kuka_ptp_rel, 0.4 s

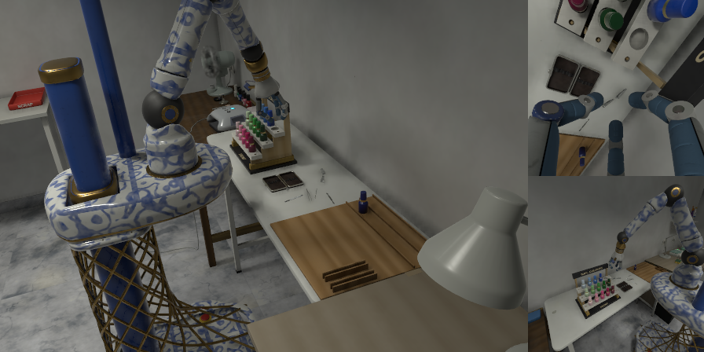R joints -12 26 27 117 -40 33 68, 460 230 218, 27 0 -96, 96 0 27, 34, tips 0 -25 146, 22 13 147, -22 12 146. Torso joints 580. Base. Camera -36 -1220 778, 25 85 -46, 94 -32 -9

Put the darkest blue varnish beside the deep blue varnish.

PTP_REL {A1 12.69, A2 0.16, A3 -1.05, A4 4.08, A5 -2.83, A6 -7.29, A7 -9.39}
GRIP(33.8)
